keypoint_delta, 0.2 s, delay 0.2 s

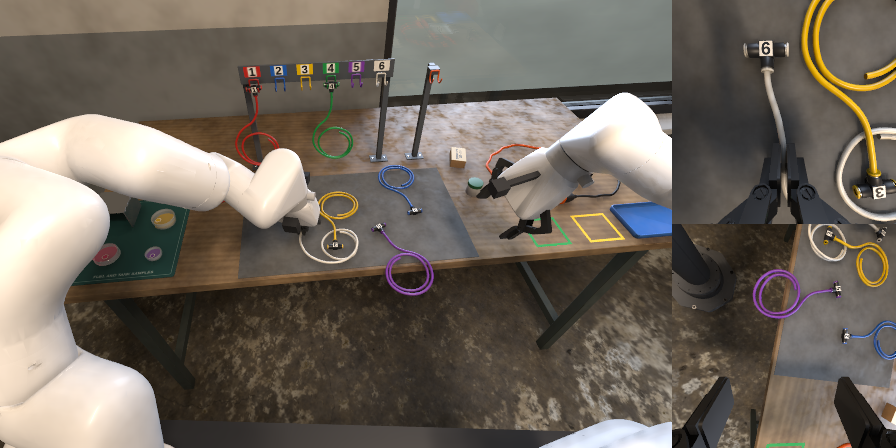R 324 515 507, -43 90 11, -29 -25 92, 89. L -88 669 615, 5 95 30, 99 0 -17, 5. Camera 704, 0 73 68, 100 0 0

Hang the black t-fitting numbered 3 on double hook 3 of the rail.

R500500500 L494504502495501500505501499
